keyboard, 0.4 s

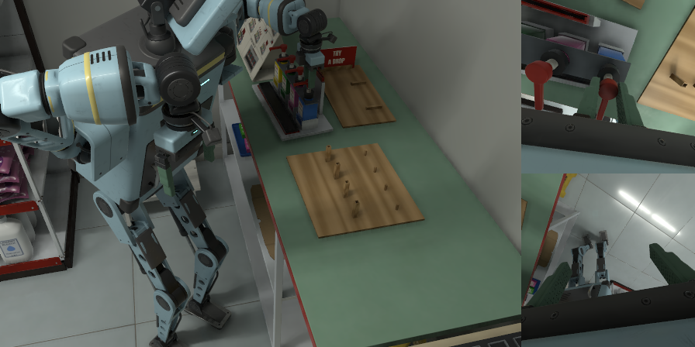R -141 663 746, 0 100 0, -56 0 -83, 110. L 156 902 1461, 2 100 1, 34 0 -94, 24. Base. Camera 1091, 0 67 75, 100 0 0

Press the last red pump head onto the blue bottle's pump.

L> r11 x23
